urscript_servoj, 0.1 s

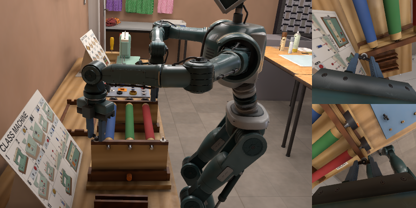R joints 94 -1 -96 96 -87 84 106, 348 95 181, 1 0 -100, -16 -99 0, 33. L joints 93 66 -97 72 -87 87 -107, 493 489 181, 0 -1 -100, -92 39 0, 33. Torso joints 387. Base. Camera 240 1362 651, 7 -93 -37, -99 -10 5
servoj([1.6347, -0.0180, -1.6696, 1.6706, -1.5267, 1.4692, 1.8446]) # right
rq_move(179) # right
servoj([1.6181, 1.1541, -1.6851, 1.2634, -1.5163, 1.5109, -1.8609]) # left
rq_move(179) # left
set_torso([0.387])
set_base([0.000, 0.000, 0.0000])

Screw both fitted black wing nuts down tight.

servoj([1.6350, -0.0181, -1.6697, 1.6707, -1.5265, 1.4692, 1.8615]) # right
rq_move(145) # right
servoj([1.6174, 1.1604, -1.6833, 1.2705, -1.5155, 1.5035, -1.8683]) # left
rq_move(145) # left
